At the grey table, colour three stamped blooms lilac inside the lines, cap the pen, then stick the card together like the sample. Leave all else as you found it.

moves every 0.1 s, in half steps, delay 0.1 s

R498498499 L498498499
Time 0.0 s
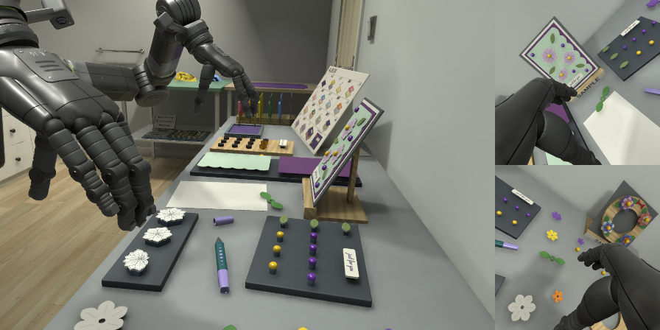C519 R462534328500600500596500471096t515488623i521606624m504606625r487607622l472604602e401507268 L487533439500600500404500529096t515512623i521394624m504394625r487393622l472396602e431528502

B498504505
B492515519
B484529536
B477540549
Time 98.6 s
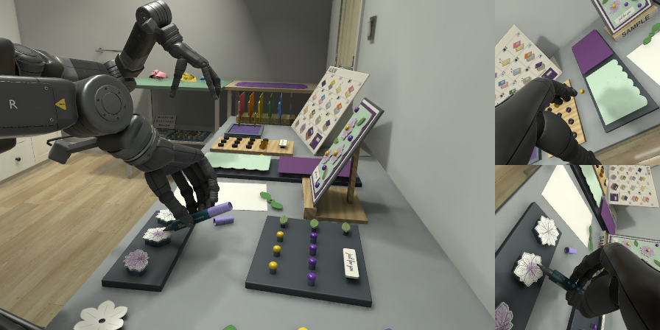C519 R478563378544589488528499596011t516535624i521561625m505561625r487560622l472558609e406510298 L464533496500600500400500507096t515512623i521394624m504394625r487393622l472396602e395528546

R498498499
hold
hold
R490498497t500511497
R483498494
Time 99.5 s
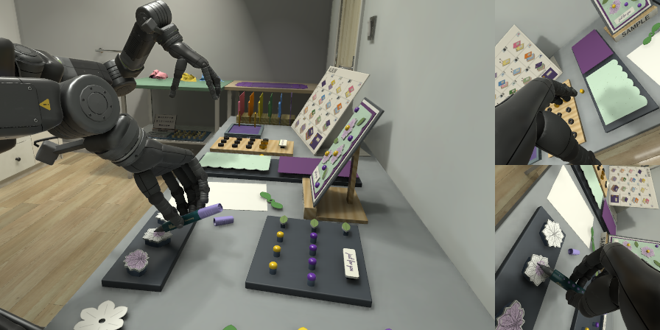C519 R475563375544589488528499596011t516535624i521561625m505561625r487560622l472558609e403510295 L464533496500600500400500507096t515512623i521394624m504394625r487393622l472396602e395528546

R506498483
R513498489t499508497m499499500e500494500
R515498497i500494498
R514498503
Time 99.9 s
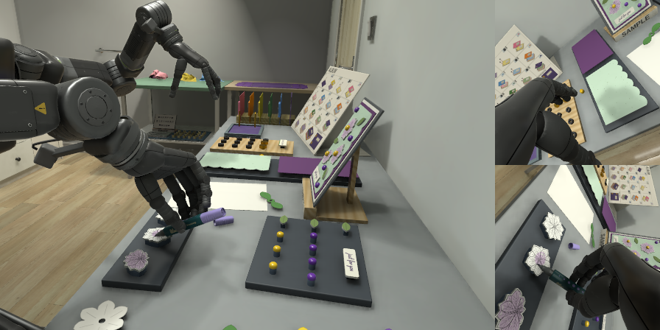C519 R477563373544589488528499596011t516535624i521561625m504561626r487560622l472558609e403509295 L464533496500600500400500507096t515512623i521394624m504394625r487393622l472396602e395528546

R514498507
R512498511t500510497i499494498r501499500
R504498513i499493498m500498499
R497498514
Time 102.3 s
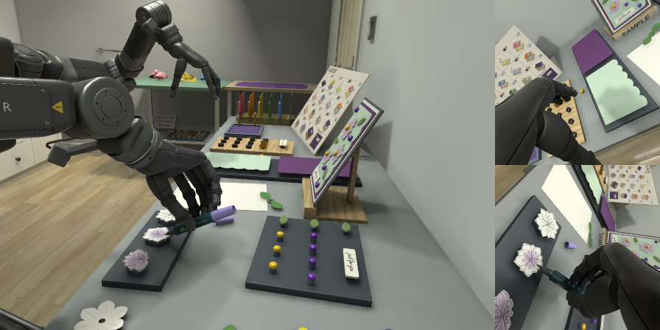C519 R480564375543589488529499596011t515535624i520560625m504561625r487560622l472558609e406509297 L464533496500600500400500507096t515512623i521394624m504394625r487393622l472396602e395528546

R492498512
R489498512
R489498512
R491498513
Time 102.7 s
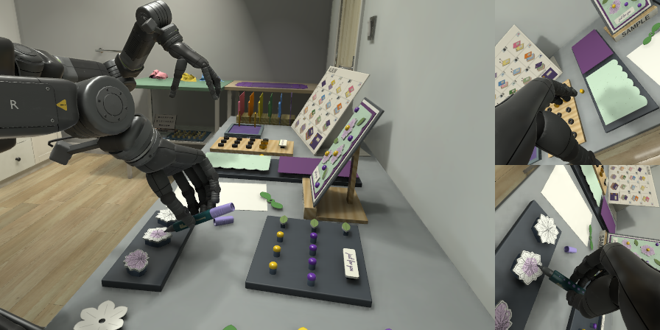C519 R479563377544589487529500596011t515535624i520560625m504561625r487560622l472558609e407509298 L464533496500600500400500507096t515512623i521394624m504394625r487393622l472396602e395528546

R487498507
R482498500
R480498494
R481496493
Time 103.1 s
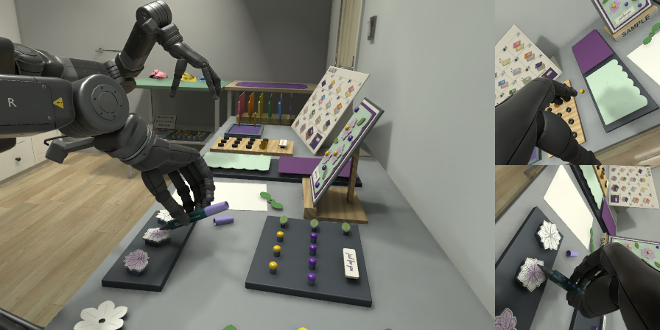C519 R476564378544589488528500596011t515535624i520560625m504561625r487560622l472558609e406509297 L464533496500600500400500507096t515512623i521394624m504394625r487393622l472396602e395528546

R487498491
R493498487
R497498485
R498498483
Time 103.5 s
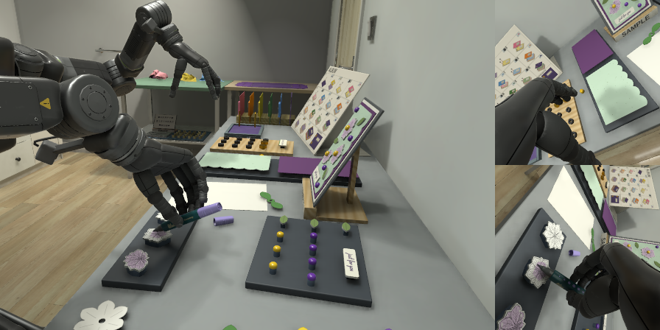C519 R475563376544589488529499596011t515535624i520560625m504561625r487560622l472558609e404509296 L464533496500600500400500507096t515512623i521394624m504394625r487393622l472396602e395528546

R495498484
R493498483
R500498487
R511498492
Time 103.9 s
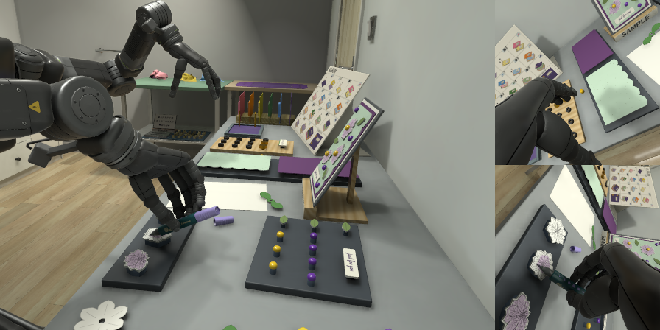C519 R474563373544589488529499596011t515535624i520560625m504561625r487560622l472558609e401510294 L464533496500600500400500507096t515512623i521394624m504394625r487393622l472396602e395528546

R515498497
R513498496
R511498492
R509498491
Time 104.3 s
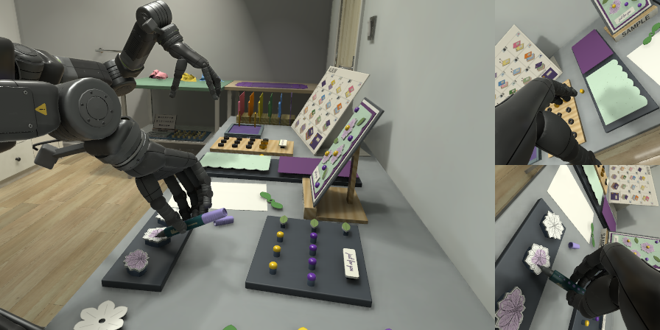C519 R477564372543589488528499596011t515535624i520560625m504561625r487560622l472558609e402510295 L464533496500600500400500507096t515512623i521394624m504394625r487393622l472396602e395528546

R507498499
R507498508e510492507
R509498514
R510496512
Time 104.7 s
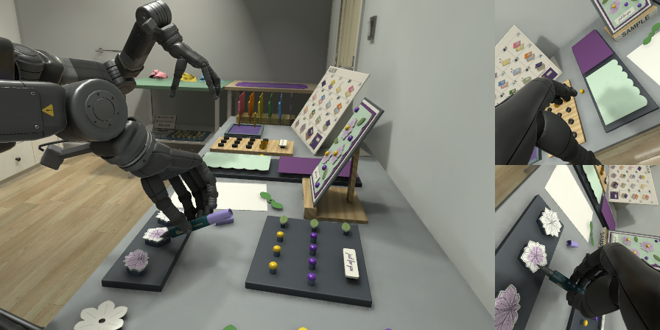C519 R479564373544589488528499596011t515535624i520560625m504561625r487560622l472558609e404509296 L464533496500600500400500507096t515512623i521394624m504394625r487393622l472396602e395528546

R509496509
R510498507
hold
R502498501
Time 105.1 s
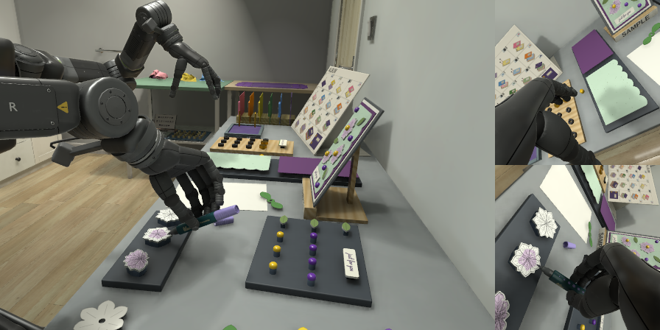C519 R482564375544589488528500596011t515535624i520560625m504561625r487560622l472558609e406509298 L464533496500600500400500507096t515512623i521394624m504394625r487393622l472396602e395528546

hold
hold
R492498503
R486498509
R486498511
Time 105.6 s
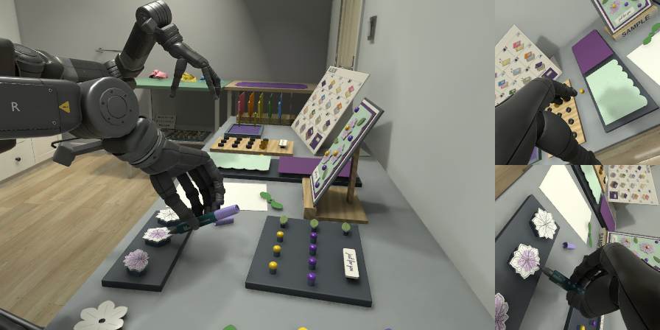C519 R480563376544589488528499596011t515535624i520560625m504561625r487560622l472558609e406509298 L464533496500600500400500507096t515512623i521394624m504394625r487393622l472396602e395528546

R487498511
R491498513
R494498515
R492498507
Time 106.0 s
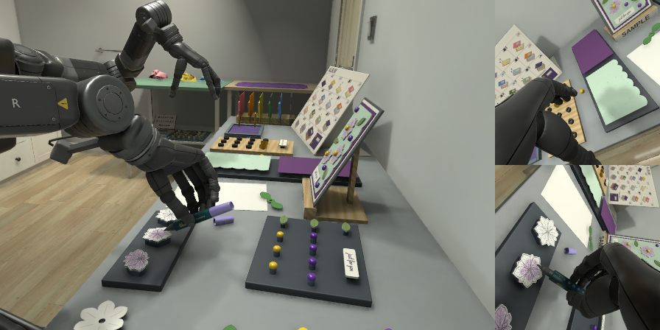C519 R479563379544589487529500596011t515535624i520560625m504561625r487560622l472558609e407509299 L464533496500600500400500507096t515512623i521394624m504394625r487393622l472396602e395528546

R486498497
R483498494
R482498495
R483498498
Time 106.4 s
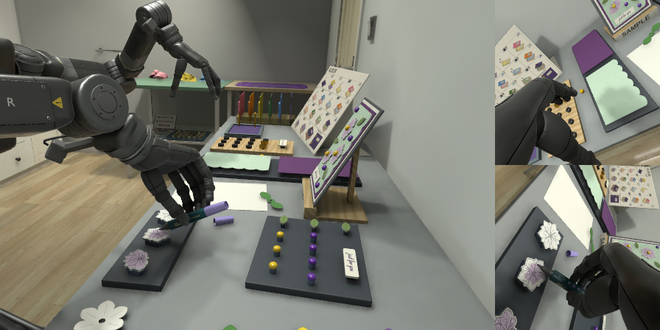C519 R476564378544589488528499596011t515535624i520560625m504561625r487560622l472558609e406509297 L464533496500600500400500507096t515512623i521394624m504394625r487393622l472396602e395528546

R483498498
R489496494
R495498488
R496498487
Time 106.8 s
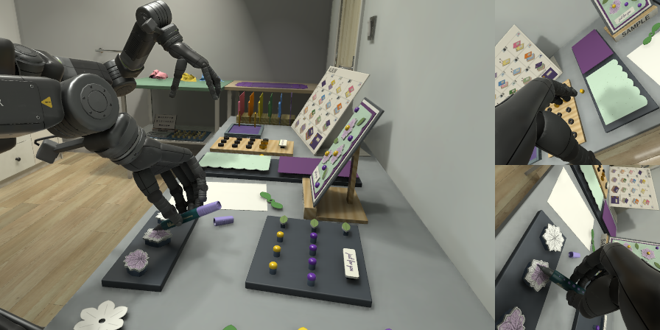C519 R474563377544589488529499596011t515535624i520560625m504561625r487560622l472558609e404509296 L464533496500600500400500507096t515512623i521394624m504394625r487393622l472396602e395528546

R494498486
R497498485
R499498484
R498498486
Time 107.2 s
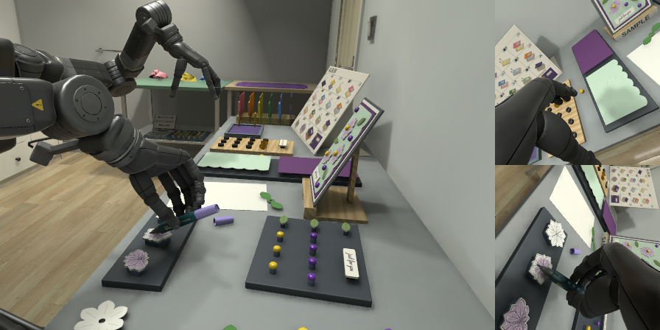C519 R474563374544589488528499596011t515535624i520560625m504561625r487560622l472558609e402510295 L464533496500600500400500507096t515512623i521394624m504394625r487393622l472396602e395528546

R496498487
R502498492
R509498496e504492505
R513498496
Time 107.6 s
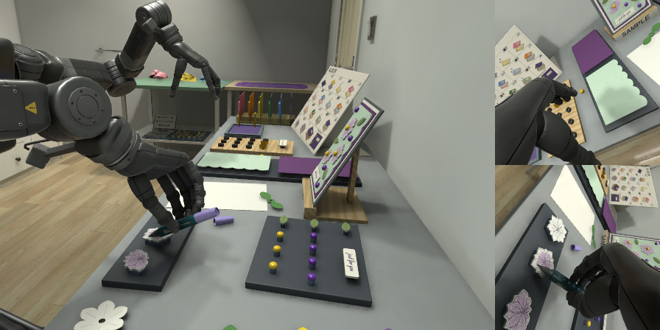C519 R475564373544589488528499596011t515535624i520560625m504561625r487560622l472558609e401509294 L464533496500600500400500507096t515512623i521394624m504394625r487393622l472396602e395528546

R513498493
R509498491
R509498491
R509498496
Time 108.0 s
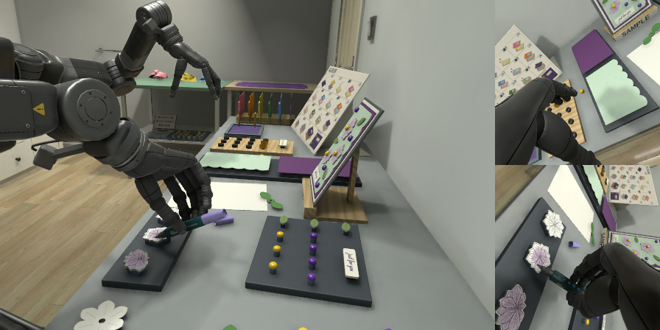C519 R477564371544589488528499596011t515535624i520560625m504561625r487560622l472558609e402509295 L464533496500600500400500507096t515512623i521394624m504394625r487393622l472396602e395528546

R508498502
R507498508
R507498508
R506498510
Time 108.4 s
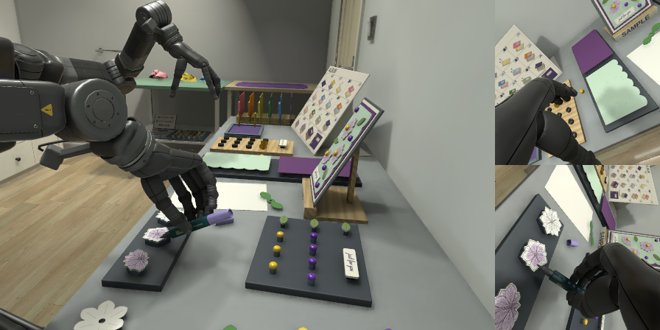C519 R479564372544589488528499596011t515535624i520560625m504561625r487560622l472558609e404509296 L464533496500600500400500507096t515512623i521394624m504394625r487393622l472396602e395528546

R506498510t499509497m501499500
R509498509
R510498507
R503498506
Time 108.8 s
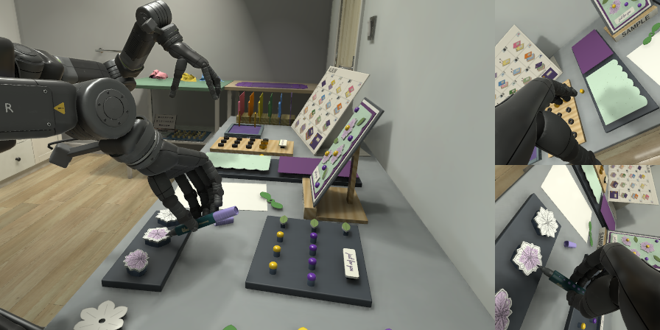C519 R482564375543589488528500596011t515535623i520560625m505561626r487560622l472558609e406509298 L464533496500600500400500507096t515512623i521394624m504394625r487393622l472396602e395528546

R494498508
R490496511
R492496512
R493498510
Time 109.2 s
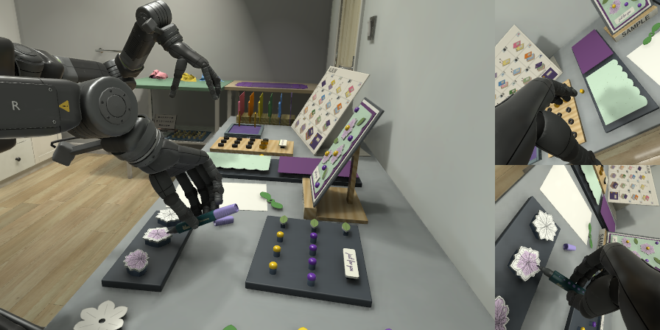C519 R480563376544589488529499596011t515535623i520560625m505561626r487560622l472558609e407509298 L464533496500600500400500507096t515512623i521394624m504394625r487393622l472396602e395528546

R491498509
R490498511
R494498512
R491498509
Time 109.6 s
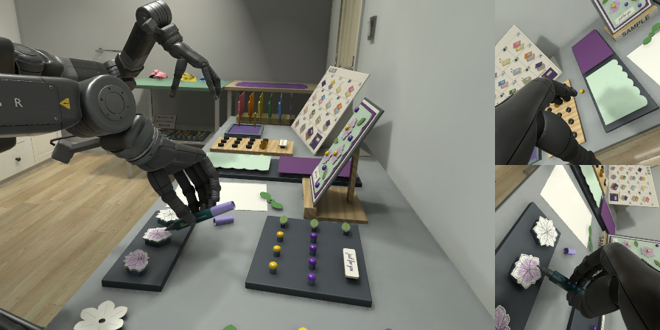C519 R479563379544589488528499596011t515535623i520560625m505561626r487560622l472558609e408509299 L464533496500600500400500507096t515512623i521394624m504394625r487393622l472396602e395528546

R488498501
R486498497
R486496497
R487498495
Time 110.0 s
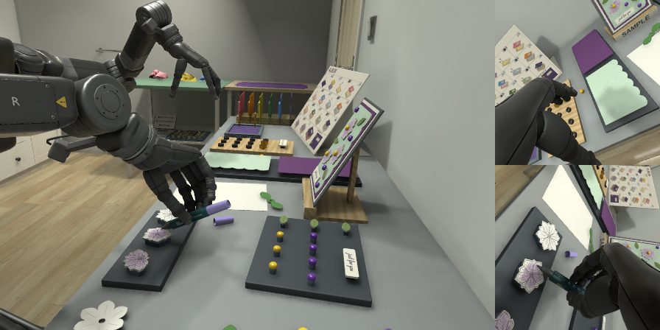C519 R477563379544589488528499596011t515535623i520560625m505561626r487560622l472558609e407509298 L464533496500600500400500507096t515512623i521394624m504394625r487393622l472396602e395528546

R488498494
R485498494
R483498498
R488498496t501509497i500494498
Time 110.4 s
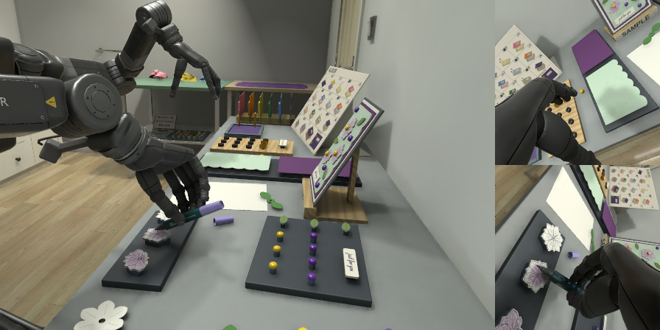C519 R474563378544589488528499596011t515535623i520560625m505561626r487560622l472558609e405509297 L464533496500600500400500507096t515512623i521394624m504394625r487393622l472396602e395528546

R493498492
R496498487
R497498485
R497498487
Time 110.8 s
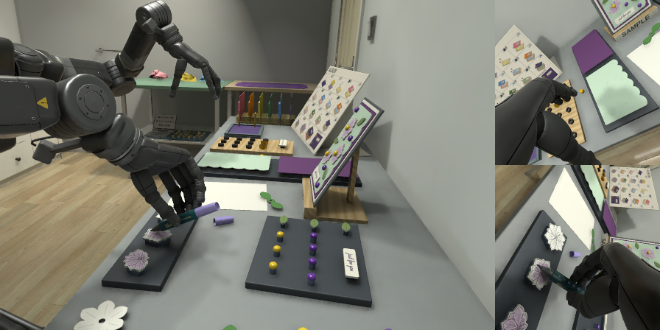C519 R474563376544589488528499596011t515535623i520561625m505561626r487560622l472558609e403509295 L464533496500600500400500507096t515512623i521394624m504394625r487393622l472396602e395528546

R499498488
R497498487e495494497
R496498487
R496498487
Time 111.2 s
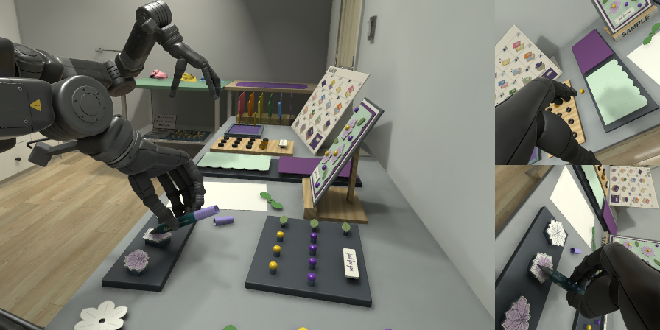C519 R473564374544589488528499596011t515535623i520561625m505561626r487560622l472558609e402509294 L464533496500600500400500507096t515512623i521394624m504394625r487393622l472396602e395528546

R496498487
hold
R497498496
hold
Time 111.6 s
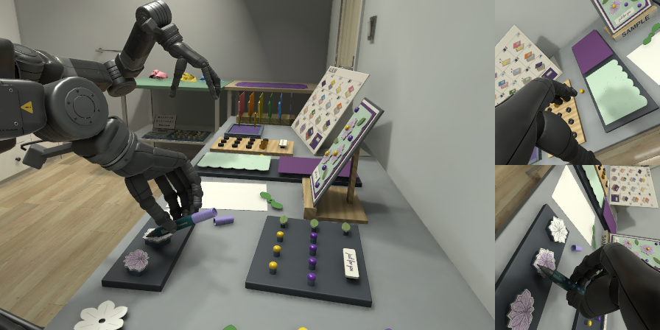C519 R473564372544589488528499596011t515535623i520561625m505561626r487560622l472558609e400509293 L464533496500600500400500507096t515512623i521394624m504394625r487393622l472396602e395528546

hold
R504498500
R512498499
R512498495
R508496493
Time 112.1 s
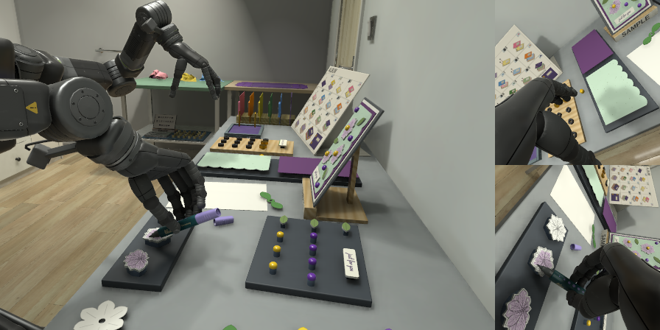C519 R475564372543589488528499596011t515535623i520561625m505561626r487560622l472558609e401509294 L464533496500600500400500507096t515512623i521394624m504394625r487393622l472396602e395528546

R508496493
R508498497
R509498496
R509498491
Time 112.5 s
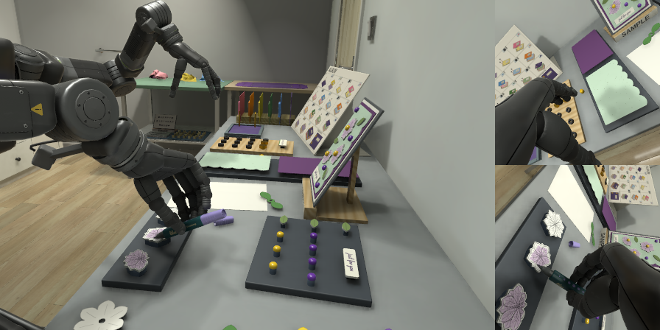C519 R477563371544589488528499596011t515535623i520561625m505561626r487560622l472558609e402509294 L464533496500600500400500507096t515512623i521394624m504394625r487393622l472396602e395528546

R509498496
R507498504
R504498509
R504498509
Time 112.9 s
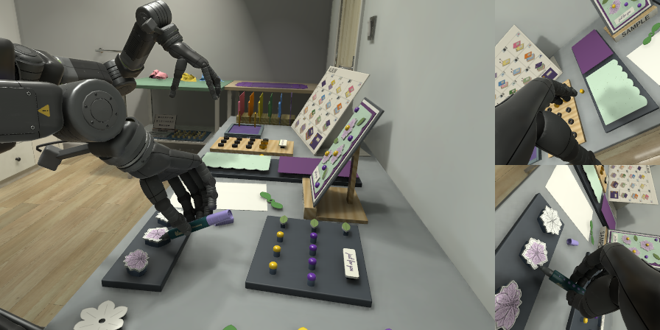C519 R479563371544589488528499596011t515535623i520561625m505561626r487560622l472558609e403509295 L464533496500600500400500507096t515512623i521394624m504394625r487393622l472396602e395528546

R505498507
R508498506
R505498507
R504498509
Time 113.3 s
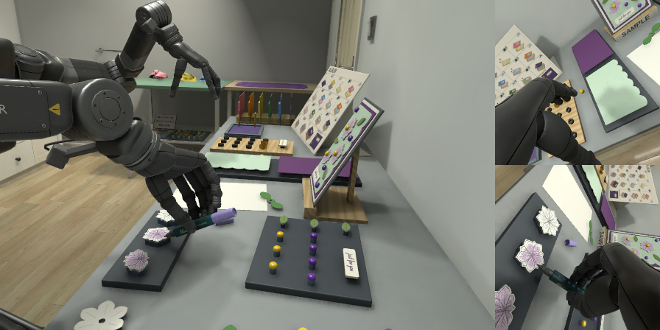C519 R481564373544589488528499596011t515535623i520561625m505561626r487560622l472558609e405509297 L464533496500600500400500507096t515512623i521394624m504394625r487393622l472396602e395528546

R507498508
R510498507
R503496508
R492496507
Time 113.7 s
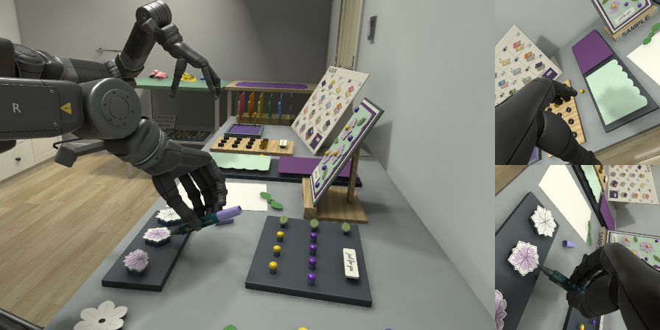C519 R482563375543589488529500596011t515535623i520561625m505561626r487560622l472558609e407509298 L464533496500600500400500507096t515512623i521394624m504394625r487393622l472396602e395528546

R488498510
R491498509
R493498510
R494498508
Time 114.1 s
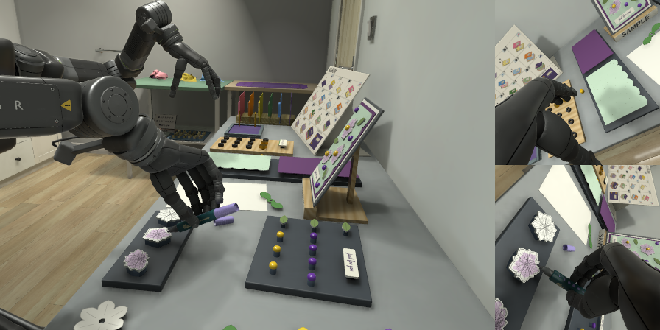C519 R481563377543589488529499596011t515535623i520561625m505561626r487560622l472558609e407509299 L464533496500600500400500507096t515512623i521394624m504394625r487393622l472396602e395528546

R492498507
R491498509e503492504
R492498512t501510497i500493498m499498499
R494496511
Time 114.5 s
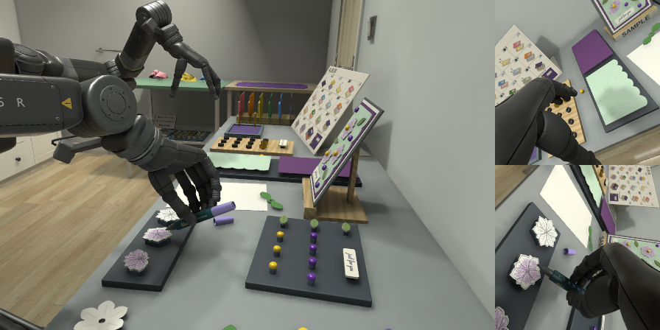C519 R479563379544589488528499596011t516535623i521561625m504561626r487560622l472558609e408508299 L464533496500600500400500507096t515512623i521394624m504394625r487393622l472396602e395528546

R493498505
R489498499
R485498494
R485496494
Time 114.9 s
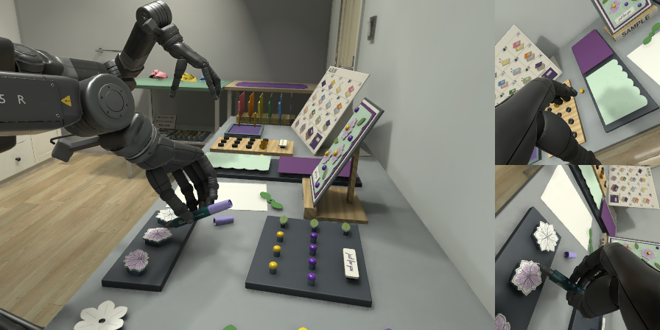C519 R478564380544589488529499596011t516535623i521561625m504561626r487560622l472558609e407508299 L464533496500600500400500507096t515512623i521394624m504394625r487393622l472396602e395528546

R487496495
R488498496
R488498496
R488498496
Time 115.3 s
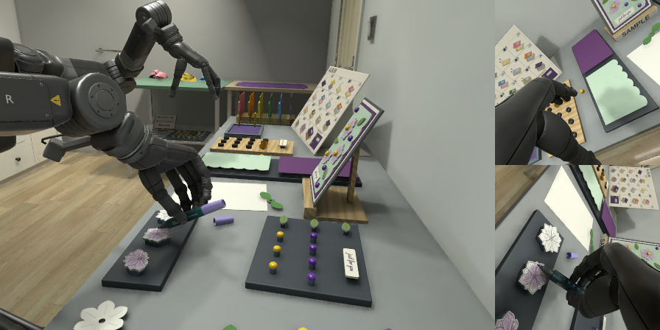C519 R475563379544589488528500596011t516535623i521561625m504561626r487560622l472558609e406508298 L464533496500600500400500507096t515512623i521394624m504394625r487393622l472396602e395528546

R486498497
R485498499
R489498494
R496498491
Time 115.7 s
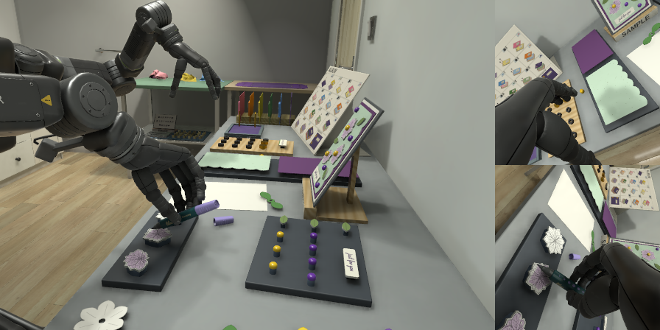C519 R473563378544589488528499596011t516535623i521561625m504561626r487560622l472558609e405508297 L464533496500600500400500507096t515512623i521394624m504394625r487393622l472396602e395528546

R500498487
R500498487t500509498
R496498487
R492498489
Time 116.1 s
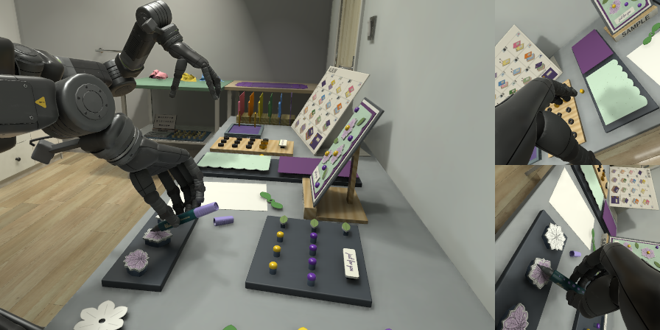C519 R473563376544589488529499596011t516535624i521561625m504561626r487560622l472558609e403509295 L464533496500600500400500507096t515512623i521394624m504394625r487393622l472396602e395528546

R496498491t500508497
R501498489t500507497i500494498m500499499
R499498488t500506498
R495498488i500495498
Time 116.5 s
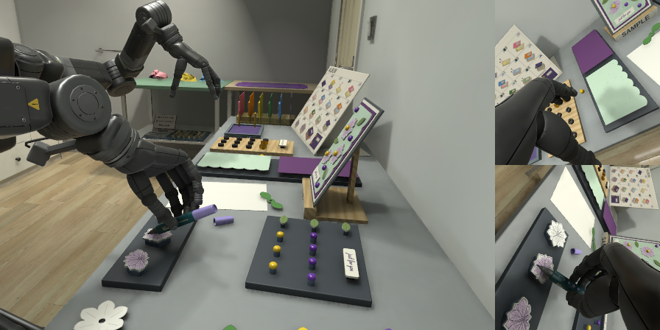C519 R473563374544589488529499596011t515534624i521560625m504561625r487560622l472558609e402509294 L464533496500600500400500507096t515512623i521394624m504394625r487393622l472396602e395528546

Rt500510497i500494498
Rt500512497i500493498m500498500
R498498499t501512496
hold
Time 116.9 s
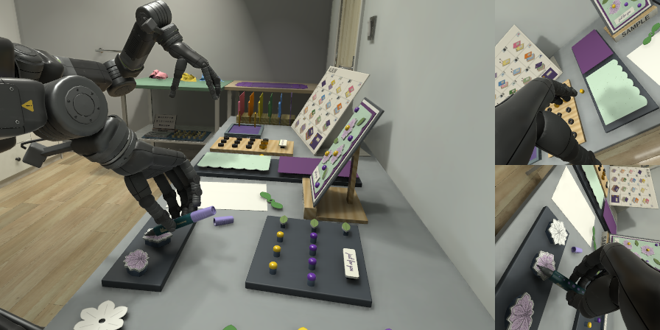C519 R473563373544589488528499596011t516535624i521561625m504561626r487560622l472558609e401509294 L464533496500600500400500507096t515512623i521394624m504394625r487393622l472396602e395528546

Rt500510497
R497498496t500508498i500493498
R499498493i500494498m500499499
R502498492
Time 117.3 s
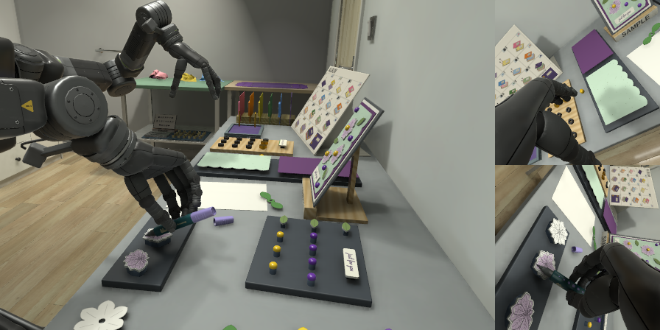C519 R473563373544589488528499596011t516534624i522560625m504561626r487560622l472558609e400509293 L464533496500600500400500507096t515512623i521394624m504394625r487393622l472396602e395528546

R508498493t500507498
R512498495i499495499
R510498494
R507498495
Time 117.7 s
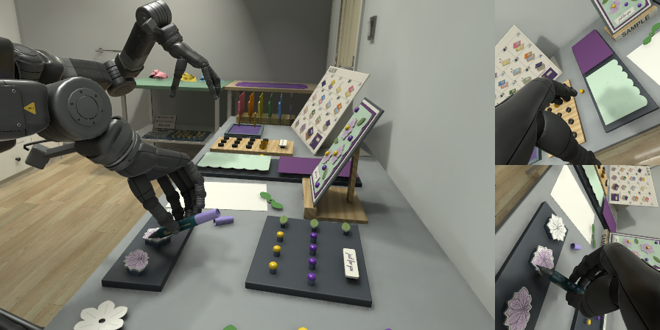C519 R475563371544589488528499596011t516534624i521561626m504561625r487560622l472558609e401509294 L464533496500600500400500507096t515512623i521394624m504394625r487393622l472396602e395528546

R506498497
R506498497i500495498m501500500
R507498495t500506498
R508498493
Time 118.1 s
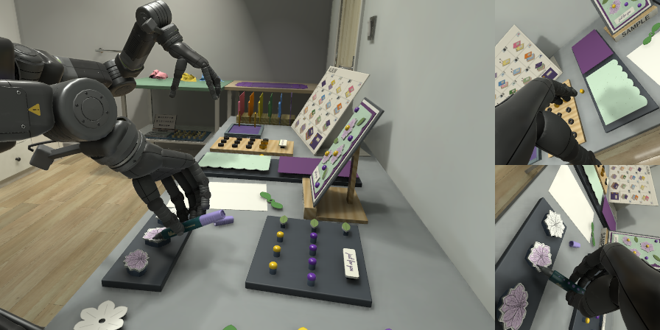C519 R476563371544589488528499596011t516534624i521560625m504561625r487560622l472558609e401510294 L464533496500600500400500507096t515512623i521394624m504394625r487393622l472396602e395528546

R509498491
R509498496t500508497m500499500
R507498504t500509497i500495498m500497499e508492506
R506498510t500510497i500494498
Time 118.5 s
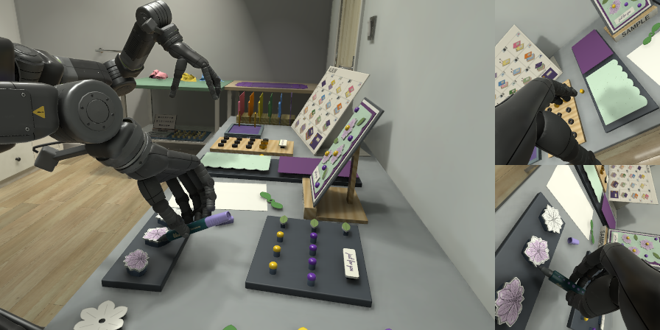C519 R479564370543589488528499596011t516534624i521560625m505561625r487560622l472558609e402509295 L464533496500600500400500507096t515512623i521394624m504394625r487393622l472396602e395528546

R503498511t500510497
R504496509t500511496i499493498
R507498504
R507498504
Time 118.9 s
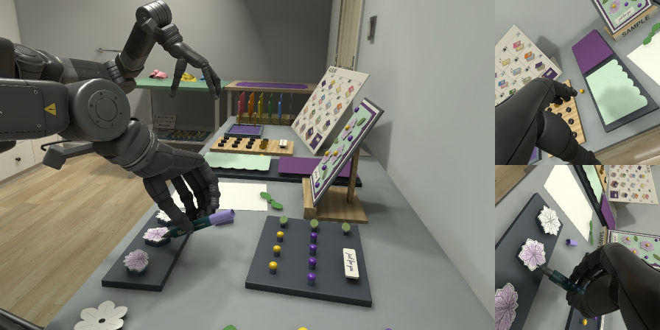C519 R480563372543589487529500596011t516535623i521561625m504561625r487560622l472558609e404509296 L464533496500600500400500507096t515512623i521394624m504394625r487393622l472396602e395528546

R503498508t500511497
R502496510
R505496507t500512496i500492497
R508498506
